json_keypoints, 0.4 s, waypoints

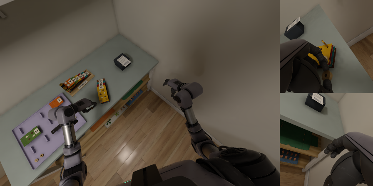R 410 -300 146, 0 0 -100, 99 15 0, 88, tips 15 -4 125, 25 98 125, 5 99 125, -11 40 66, -27 37 59. L 466 289 73, 0 0 -100, -57 82 0, 7, tips 15 -31 108, 22 -60 109, 5 -44 65, -12 -42 57, -28 -39 52. Base. Head -17 69. Camera 213 -16 784, 34 -11 -93, -29 -96 0
{"right": {"points": [410.1, -299.9, 266.4, 356.5, -308.3, 146.6, 463.0, -292.1, 146.2], "thumb": [14.9, -4.4, 124.9], "index": [25.2, 98.1, 125.5], "middle": [5.0, 98.5, 125.1], "ring": [-11.3, 40.4, 66.1], "little": [-27.0, 37.4, 59.1]}, "left": {"points": [466.6, 289.9, 192.6, 458.8, 300.5, 72.5, 474.0, 278.4, 72.6], "thumb": [15.2, -30.7, 108.2], "index": [22.1, -60.5, 109.4], "middle": [5.0, -44.5, 64.8], "ring": [-11.7, -42.1, 57.3], "little": [-27.6, -39.5, 52.4]}, "base": [0.0, 0.0, 0.000], "head": [-0.299, 1.201]}

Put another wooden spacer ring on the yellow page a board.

{"right": {"points": [410.2, -300.0, 266.4, 356.5, -308.2, 146.6, 463.2, -291.9, 146.2], "thumb": [15.1, -4.1, 125.0], "index": [25.6, 97.6, 125.4], "middle": [5.0, 98.7, 125.1], "ring": [-11.4, 40.4, 66.2], "little": [-27.3, 37.3, 59.2]}, "left": {"points": [519.7, 179.3, 214.9, 513.2, 187.1, 94.9, 525.9, 171.6, 94.9], "thumb": [15.9, -34.4, 107.1], "index": [22.1, -56.5, 107.4], "middle": [5.0, -44.5, 64.7], "ring": [-11.5, -41.3, 58.1], "little": [-27.2, -38.8, 53.0]}, "head": [-0.296, 1.201]}
